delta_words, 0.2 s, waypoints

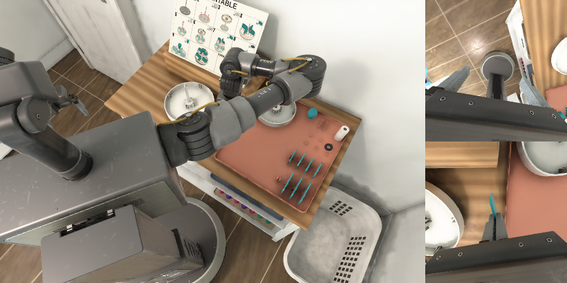R 26 918 594, 0 100 0, 93 0 -37, 3. L -530 691 455, 0 100 0, 94 0 35, 110. Base. Camera 1003, -5 89 45, 100 6 0

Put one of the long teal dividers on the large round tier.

R left 43 up 13 away 25 cw 2 close 3 L right 0 tipaway 0 B500500500
